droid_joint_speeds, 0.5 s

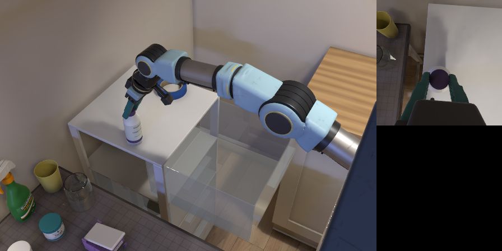R joints 1 62 -2 35 3 57 -1, 1002 -153 1011, 45 0 -89, -3 -100 -1, 32. Torso joints 655. Camera 387 495 1796, 38 -60 -70, -86 -51 -3

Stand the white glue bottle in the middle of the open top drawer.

[0.02, -0.14, 0.01, 0.13, 0.00, 0.02, -0.02, 0.99, 0.000]
